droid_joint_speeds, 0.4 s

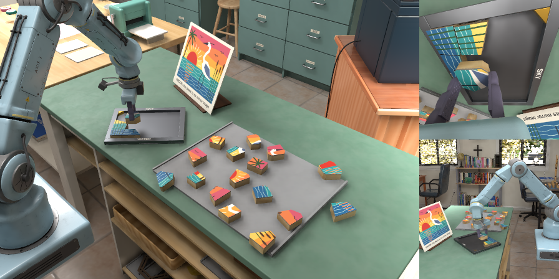R joints -28 39 -10 101 -8 52 44, 536 172 70, -6 -7 -100, 67 74 -9, 45. Torso joints 463. Base. Camera -91 -781 754, 58 56 -59, 69 -73 -1

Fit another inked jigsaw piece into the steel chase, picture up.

[0.01, 0.02, 0.01, 0.01, 0.02, -0.03, 0.00, 0.49, 0.000, 0.000, 0.000, 0.000]
